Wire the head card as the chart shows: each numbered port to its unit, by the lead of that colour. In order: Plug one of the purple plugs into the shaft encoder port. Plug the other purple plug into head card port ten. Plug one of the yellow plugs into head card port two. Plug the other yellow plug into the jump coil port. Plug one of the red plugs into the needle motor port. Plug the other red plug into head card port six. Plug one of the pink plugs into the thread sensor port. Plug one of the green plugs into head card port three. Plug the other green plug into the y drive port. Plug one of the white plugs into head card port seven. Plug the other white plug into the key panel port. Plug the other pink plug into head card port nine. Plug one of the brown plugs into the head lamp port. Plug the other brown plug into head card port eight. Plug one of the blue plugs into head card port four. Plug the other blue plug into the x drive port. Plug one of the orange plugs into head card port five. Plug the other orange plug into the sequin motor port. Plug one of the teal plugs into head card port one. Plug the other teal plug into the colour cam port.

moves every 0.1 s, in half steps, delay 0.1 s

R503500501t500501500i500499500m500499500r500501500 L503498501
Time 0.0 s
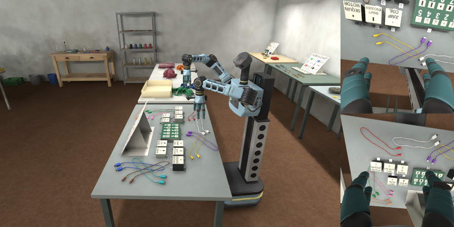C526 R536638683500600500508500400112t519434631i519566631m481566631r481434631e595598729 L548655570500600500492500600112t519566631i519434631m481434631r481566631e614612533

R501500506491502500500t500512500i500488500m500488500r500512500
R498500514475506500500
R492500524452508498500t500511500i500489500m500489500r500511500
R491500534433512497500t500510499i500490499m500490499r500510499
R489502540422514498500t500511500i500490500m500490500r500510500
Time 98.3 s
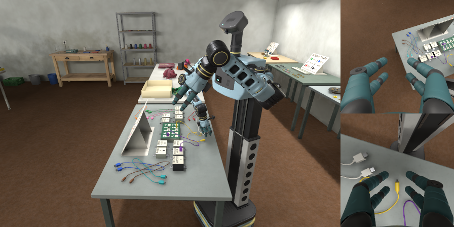C526 R568709592525597506525499403034t519475631i519525631m481525631r481475631e531620653 L510577430449583522539500592040t519528631i519472631m481472631r481528631e597576440

hold
R494498501504500487500
R487496500510500472500
R478496498513500452500
R475494495518500439500
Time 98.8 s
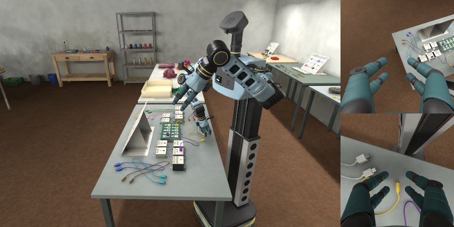C526 R567708592533594509525501403034t519475631i519525631m481525631r481475631e530620652 L510577430449583522539500592040t519528631i519472631m481472631r481528631e597576440

R476494492518500430500
R476494492517500425500
R477498491518500423500
R476500492517500425500
R477504490515500434500
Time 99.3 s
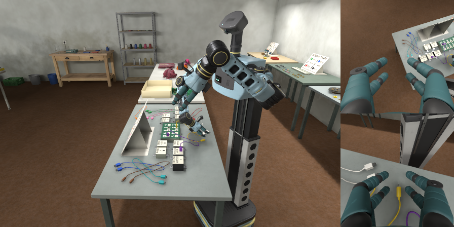C526 R562707591573565521526501403034t519475631i519525631m481525631r481475631e526623642 L510577430449583522539500592040t519528631i519472631m481472631r481528631e597576440

R479506491511502447500
R486506494507502467500
hold
hold
hold
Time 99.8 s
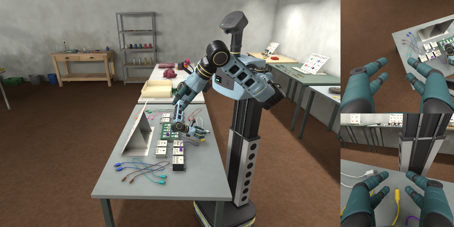C526 R559707590589538523525500403034t519475631i519525631m481525631r481475631e527630627 L510577430449583522539500592040t519528631i519472631m481472631r481528631e597576440

hold
hold
R499528503t500501500i500499500m500499500r500501500
R499554503499498503500
R502564504
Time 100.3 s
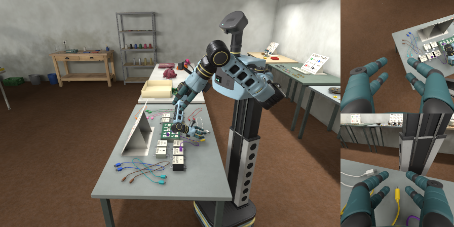C526 R559709590589539524526500403034t519475631i519525631m481525631r481475631e528631626 L510577430449583522539500592040t519528631i519472631m481472631r481528631e597576440

R502554504
R501538502
R501524502
hold
hold
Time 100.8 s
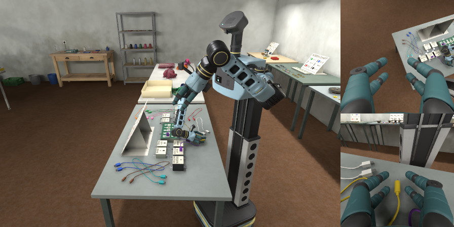C526 R559719590589539524526500403033t519476631i519525631m481524631r481476631e533635616 L510577430449583522539500592040t519528631i519472631m481472631r481528631e597576440

hold
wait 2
Rt500505500i500494500m500496500r500505500
hold
Rt500505500m500496500
Rt500505500i500494500m500495500r500505500
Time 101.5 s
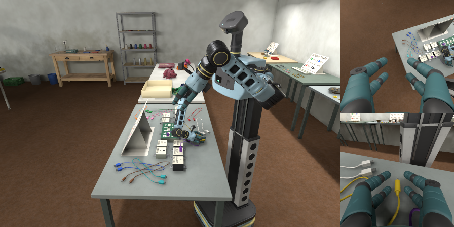C526 R559719590588540524526500404024t519480631i519520631m481522631r481480631e533635616 L510577430449583522539500592040t519528631i519472631m481472631r481528631e597576440

Rt500505500i500494500r500505500
Rt500505500i500494500m500495500
Rt500505500i500494500m500495500r500505500
Rt500505500i500494500m500495500r500505500
Rt500505500i500494500m500495500
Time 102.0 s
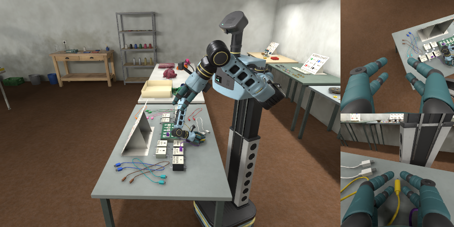C526 R559719590588540524526500404009t519487631i519512631m481517631r481486631e533635616 L510577430449583522539500592040t519528631i519472631m481472631r481528631e597576440

Rt500505500i500494500m500495500r500505500
Rt500505500i500494500m500499500r500499500
Rt500502499i500498499m500498499r500502499
Rt500503498i500495497m500493497r500506497
Rt500501499i500497498m500494498r500506498
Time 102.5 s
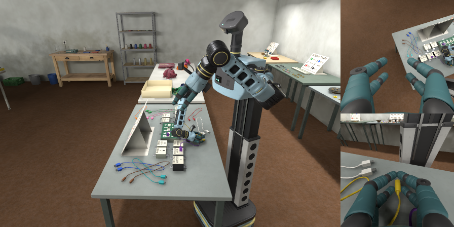C526 R559719590588540524526500404000t519493631i519507631m481515632r481487631e533635616 L510577430449583522539500592040t519528631i519472631m481472631r481528631e597576440

Rt500499500i500501499m500494499r500504499
R502494504t500498500i500503500m500495500r500502500
R502488504t500498500i500503500
R502474504m500494499r500504499
R501462502m500494499
R501448502m500493498r500506499e474476541
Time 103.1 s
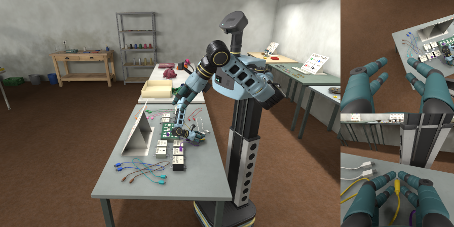C526 R559717590588540524526500404002t519491631i519509631m481513632r481487632e532635618 L510577430449583522539500592040t519528631i519472631m481472631r481528631e597576440

R501442502m500493498
R502454504m500492497r500507498
Rr500508498
Rm500491497
R501496502r500509497
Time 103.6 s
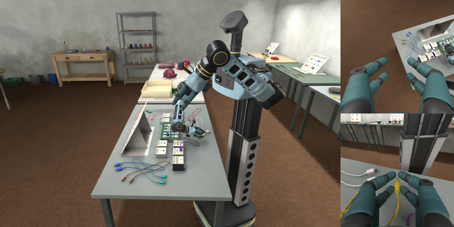C526 R559708590588540524526500404003t519490631i519509631m481513632r481487632e527630626 L510577430449583522539500592040t519528631i519472631m481472631r481528631e597576440

Rr500510496
Rm500490496
Rr500511496
Rm500489495
R501494502496496500500r500512495
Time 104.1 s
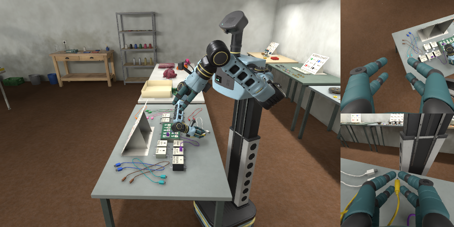C526 R559708590588540524526500404003t519490631i519509631m481512632r481487632e527630626 L510577430449583522539500592040t519528631i519472631m481472631r481528631e597576440

R495480498488490502500m500488495
R489462497476480506500r500513494
R481446494463470511500m500487494r500513494
R479436495454462515500r500514494
R477434494447460519500m500486494
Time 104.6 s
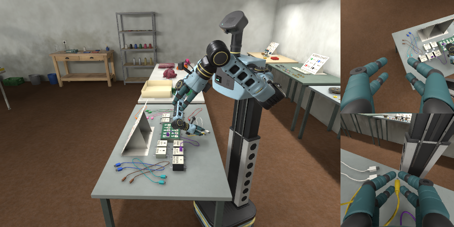C526 R557702589584547528538488408003t519490631i519509631m481512632r481487632e525627630 L510577430449583522539500592040t519528631i519472631m481472631r481528631e597576440

R479434495446458522500r500515494
R479438495445460524500m500485494
R479440495446462526500r500516493
R479444495445464529500
R479448495445468529500m500484493
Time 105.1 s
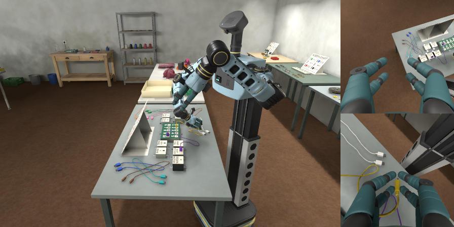C526 R552689588565571527565466433003t519490631i519509631m481512632r481488632e520617640 L510577430449583522539500592040t519528631i519472631m481472631r481528631e597576440

R473454492445470533500r500517492e500446561
R469460489444474536500m500483493r500518492
R462466484443478539500
R457474478443482539500m500482493r500518492
R449484472443484541500m500482492r500519491
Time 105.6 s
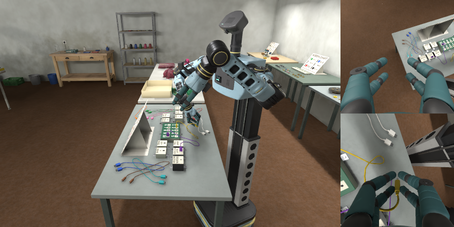C526 R545681585541591505585464462003t519490631i519509631m481512632r481488632e521607653 L510577430449583522539500592040t519528631i519472631m481472631r481528631e597575440

R442496467444484543500
R435510462447482546500m500481492r500520491
R425526456451478548500
R414544448458474549500m500480491r500521490
R410554445467476544500
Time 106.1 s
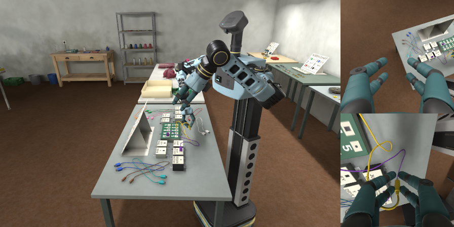C526 R531682576513595473597482486003t519490631i519509631m481512632r481488632e526602662 L510577430449583522539500592040t519528631i519472631m481472631r481528631e597575440

R420556451481484533500
R439546462491494521500m500479490r500522489
R467530479
R486514491r500523489
Rm500478489
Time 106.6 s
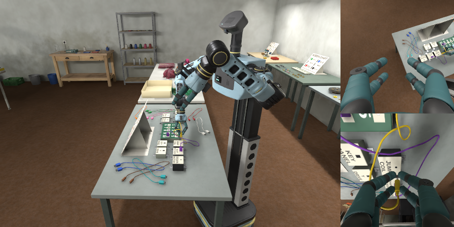C526 R517691567499593462600499496003t519490631i519509631m481512632r481488632e524607657 L510577430449583522539500592040t519528631i519472631m481472631r481528631e597575440

hold
Rr500524488
R501502502m500477488
R501516502
R501534502501502502500r500525487
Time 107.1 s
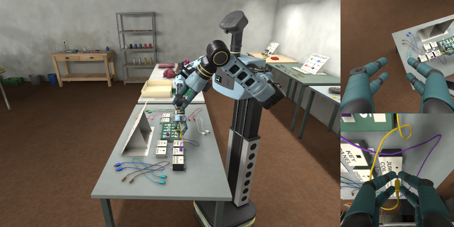C526 R517692567499593462600500495003t519490631i519509631m481512632r481488632e524608656 L510577430449583522539500592040t519528631i519472631m481472631r481528631e597575440

R501550502m500476487
R501556502
R502546504501500502500r500526487
R502530504r500526486
R501516502m500475486
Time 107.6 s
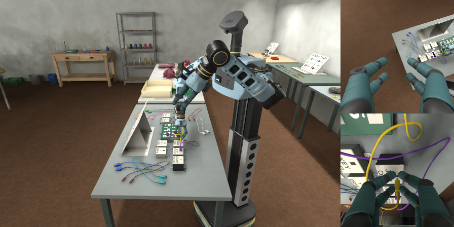C526 R517701567498593463600500495003t519490631i519509631m481512632r481488632e524612654 L510577430449583522539500592040t519528631i519472631m481472631r481528631e597575440

R501510502r500527485
R501508502
R502506504m500474486
R501504502512500501500r500528485
R501502502529500499500m500474485
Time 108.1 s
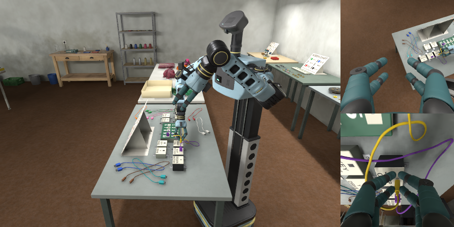C526 R517703567497593463600501495003t519490631i519509631m481512632r481488632e525613653 L510577430449583522539500592040t519528631i519472631m481472631r481528631e597575440

R501498497542500498500r500528484
R501498497548500497500m500473485r500529484e464514431
R502498499538500498500
R501500502524500499500
Rr500530483
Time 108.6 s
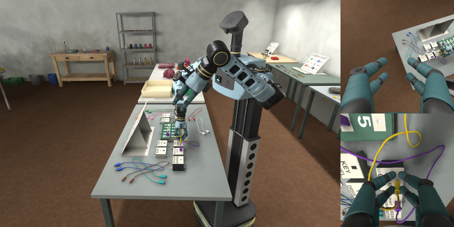C526 R517703566498599487600501495003t519490631i519509631m481512631r481488632e520615644 L510577429449583522539500592040t519528631i519472631m481472631r481528631e597576440

Rm500472484
hold
Rm500471484
Rr500531482
R502506508
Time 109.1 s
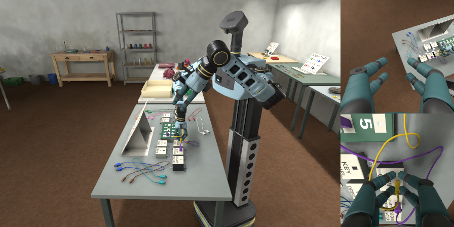C526 R517702566498599489600501495003t519490631i519509631m481511631r481488632e519615642 L510577430449583522539500592040t519528631i519472631m481472631r481528631e597576440

R501510511
R502514512m500470483r500532481
R502520512
R501522511
R502524508m500469483r500532481
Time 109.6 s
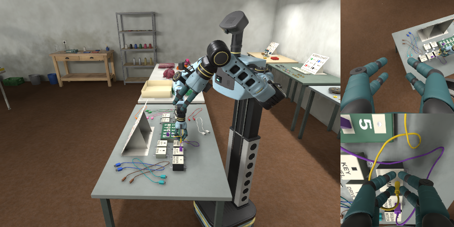C526 R517703567498599488600501495003t519490631i519509631m481512631r481489632e519615642 L510577430449583522539500592040t519528631i519472631m481472631r481528631e597576440

R501518506
Rm500469482r500533480
R502516508
Rm500468482
hold
Rr500534480
R501514506m500467481
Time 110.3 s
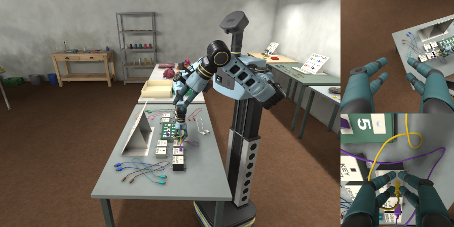C526 R517704567498599488600501495003t519490631i519509631m481511631r481489631e520615642 L510577430449583522539500592040t519528631i519472631m481472631r481528631e597576440

R501506506r500534479
R501500506
R501498506r500535479
Rm500466480
hold
hold
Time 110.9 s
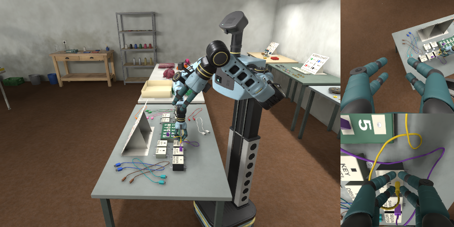C526 R517704567499599489600501495003t519490631i519509631m481512632r481489632e519615642 L510577430449583522539500592040t519528631i519472631m481472631r481528631e597576440

R503506505m500465479r500535478
R503510505t500491500i500509500m500473482r500527481
Rt500485500i500516500m500481485r500519484
Rt500486500m500483486r500517485
Rm500485488r500515487
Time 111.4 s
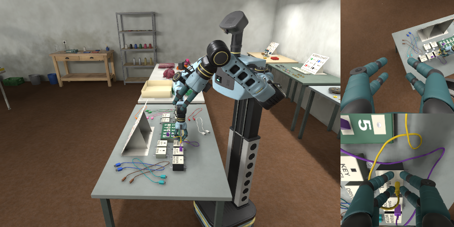C526 R517704567498599489600501495016t519483631i519515631m481512630r481488630e520616642 L510577430449583522539500592040t519528631i519472631m481472631r481528631e597576440

Ri500504500m500488491r500513490
Rm500490493r500511493
Rm500492495r500509495
Rm500494497r500506497
Rm500496498r500504498
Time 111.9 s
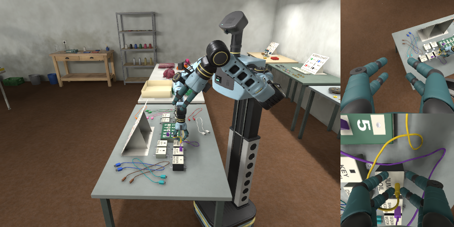C526 R517705567499599490600501495033t519475631i519525631m481513626r481488626e520616642 L510577430449583522539500592040t519528631i519472631m481472631r481528631e597576440

Rm500498500r500502499
Rm500500501r500500501
Rm500503502r500498501
Rm500505502r500496502
Rm500507503r500495503
Rm500509503r500493503
Rm500508502r500492502
Rr500492502
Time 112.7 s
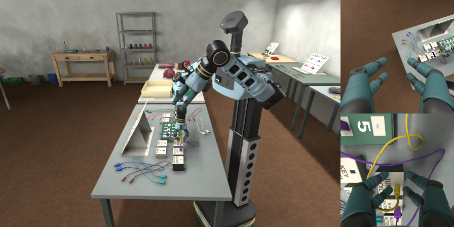C526 R517705568499599490600501495034t519475631i519525631m481521630r481481630e520616642 L510577430449583522539500592040t519528631i519472631m481472631r481528631e597576440

Rr500493501
Rr500494501
Rr500496501
hold
hold
R501452502504500498500
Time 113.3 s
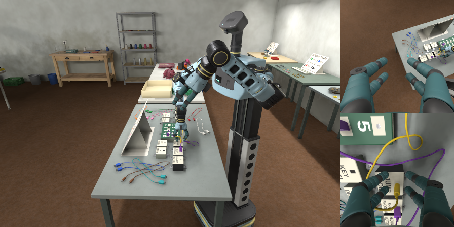C526 R517705568499599490600501495034t519475631i519525631m481525631r481473632e520616642 L510577430449583522539500592040t519528631i519472631m481472631r481528631e597576440

R501404502508500498500r500501500
R500364500514500497500
R500360500517500498500
R501396502515500499500
Rr500501499
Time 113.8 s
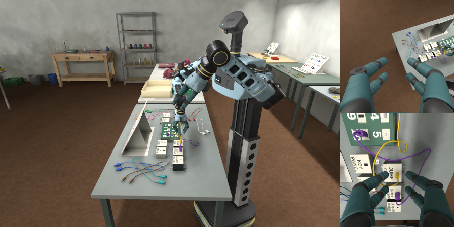C526 R517685568499600497600500495034t519475631i519525631m481525631r481473632e517610643 L510577430449583522539500592040t519528631i519472631m481472631r481528631e597576440

Rr500502499
R501494502
hold
hold
B500497497
B500489489
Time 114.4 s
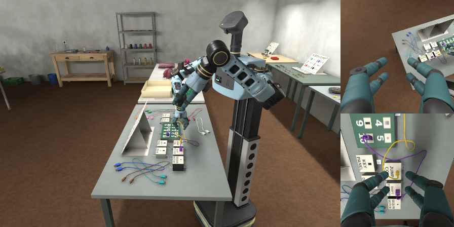C526 R517680568500600500600500495034t519475631i519525631m481525631r481475631e515608643 L510577430449583522539500592040t519528631i519472631m481472631r481528631e597576440

B500477477
B499464464
B499453453
B498444445
B498439440
